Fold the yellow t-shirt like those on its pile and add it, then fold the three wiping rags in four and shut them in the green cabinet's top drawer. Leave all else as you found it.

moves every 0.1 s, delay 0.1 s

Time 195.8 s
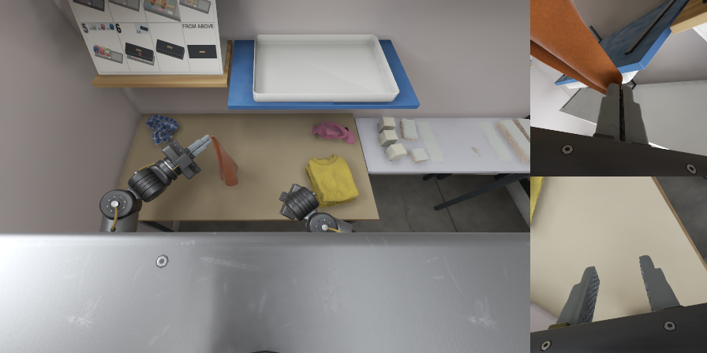C564 R520685315494592538457532415044e589636255 L455626345570497571452424544002e406637234 E500564

R491498501501499509540e490506471
R485496503502499515540e474511448
R482496503503499518540e456512434
R483495503503499518540e448508440
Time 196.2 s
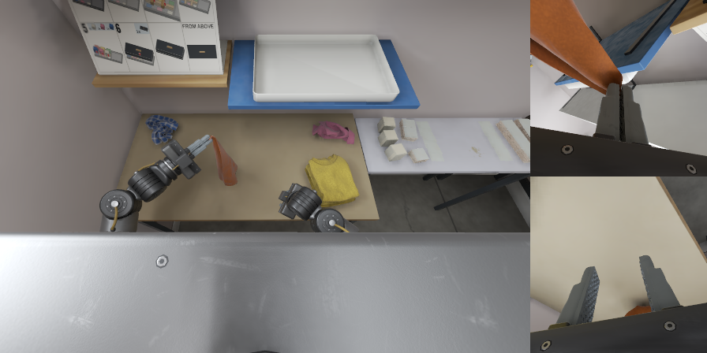C564 R516684316482590539454527415044e585638245 L455626345570497571452424544002e406637234 E500564

R484496503504499518540
R484496504504499519540
R484496504503499519534
R484495503503499519500
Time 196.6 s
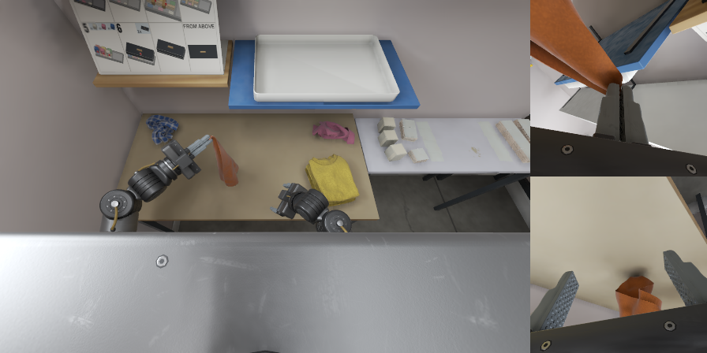C564 R510683318461582542450519416098e568640227 L455626345570497571452424544002e406637234 E500564

R483494502503499519500e493500498
R483494502503499519500e497500500
R483493503503499519500e499500502
R484493503503499519500e501500503
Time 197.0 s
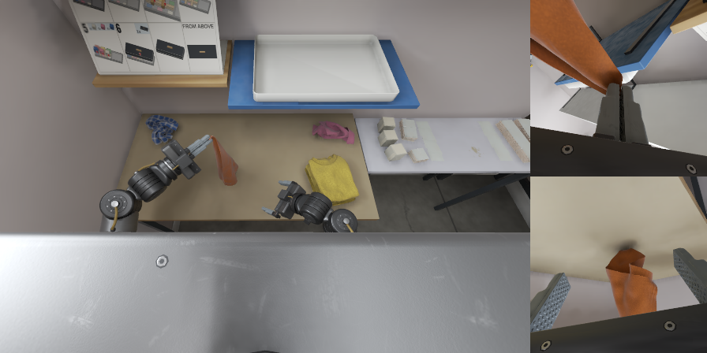C564 R504681319442568544447510416110e564640226 L455626345570497571452424544002e406637234 E500564

R484493503503498519500
R486494503503499517500
R491496502502499511500
hold
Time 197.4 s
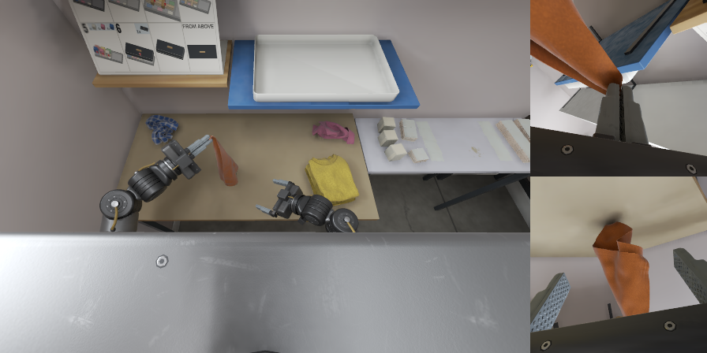C564 R497678320427550546447500415110e564641227 L455626345570497571452424544002e406637234 E500564

hold
hold
hold
hold
hold
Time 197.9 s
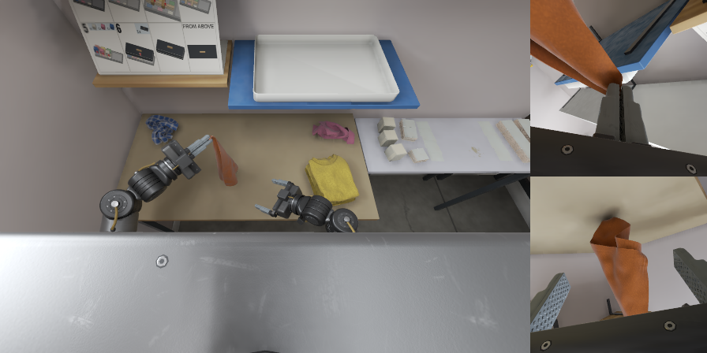C564 R497678320426550545447500415110e565641227 L455626345570497571452424544002e406637234 E500564

hold
hold
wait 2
Le493498499
Le479493498
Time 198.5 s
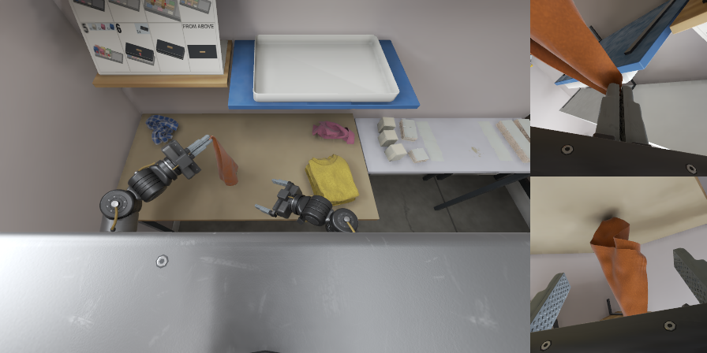C564 R497678320426550545447500415110e565641227 L455626345570497571452424544002e406637234 E500564

Le465488499
Le459484501
Le459482503
Le461481506
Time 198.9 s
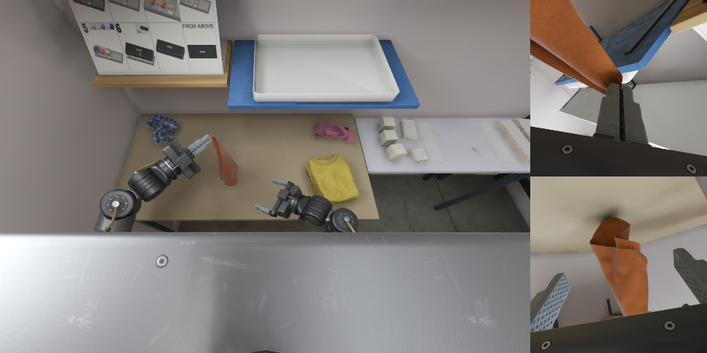C564 R498678320426550545447500415110e565641228 L455626345570497571452424544002e392632234 E500564

L500500500500499500500e465481508
R497500500 L496499501500495500500e479488501
R494499500 L492498502500491500500e497498492
R491499500 L489498503500488500500
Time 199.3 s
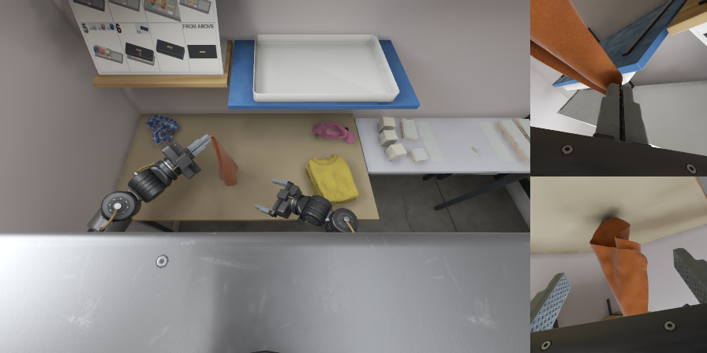C564 R496678320426550545448500415110e564641227 L454626345566497575449424542002e383627235 E500564

R491499500 L488497503500487500500
R491499500 L488497503500486500500
R491499500 L487497504500486500500
R491498500 L487498504500486500500
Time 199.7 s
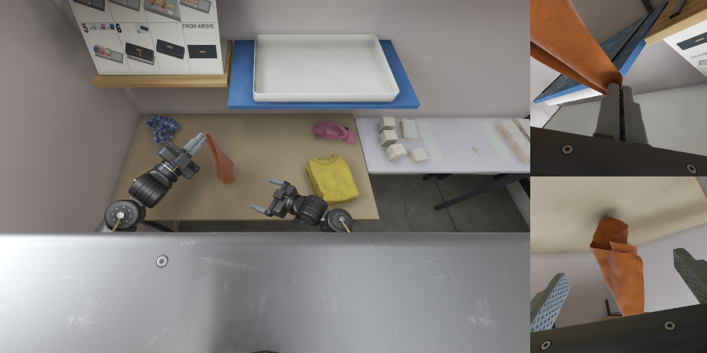C564 R493678320426550546447500415110e562641228 L450625346554497584444424534002e387629231 E500564

R490499500 L487497504500486500500
R491499500 L487497503500486500500
R491499499 L487497503500486500500
R491498499 L488498503500486500500
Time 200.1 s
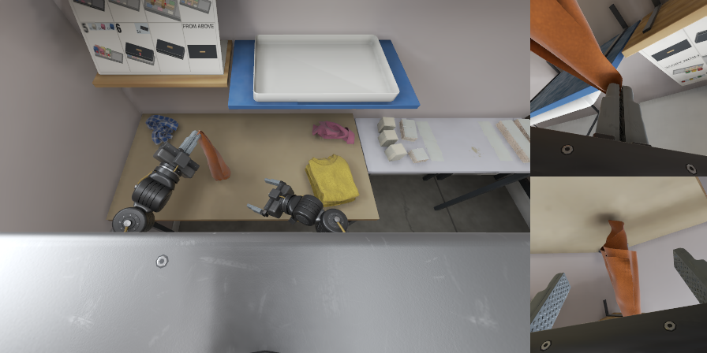C564 R490677320426550546447500415110e559641228 L444623348537497593438424522002e397633224 E500564

R491499500 L488498503500486500500
R491499500 L488497503501487500500
R491499500 L487497503500487500500
R491499500 L487497503500487500500
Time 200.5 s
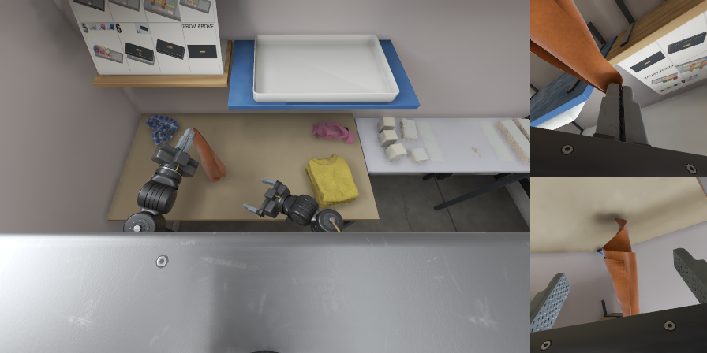C564 R486677320426550545447500415110e556640227 L440623349520497598436424511002e408636221 E500564

R491499500 L487497502500486500500
R491499500 L487497502501486500500
R491499500 L487497502500486500500
R491499500 L487497502500486500500
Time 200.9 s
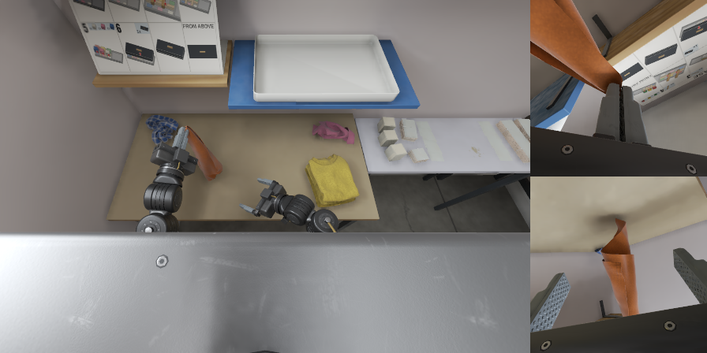C564 R483677320426550546447500415110e554640228 L435622350503497600435424500002e420638220 E500564

R491499500 L487497502500486500500
R491498500 L487497501500486500500
R491499500 L488498501500487500500
R490499500 L488497501500487500500
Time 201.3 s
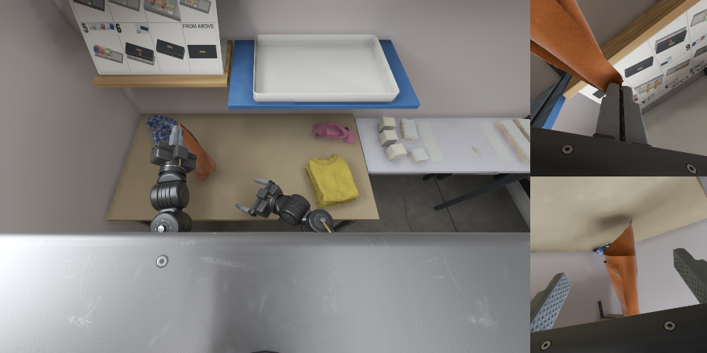C564 R480676320426550545447500415110e552640228 L430621350488497599436424490002e430639221 E500564

R490499500 L487497501501486500500e529500509
R491498500 L487497501500486500500e528500511
R492499500 L488498501500487500500
R494499500 L492499501500491500500
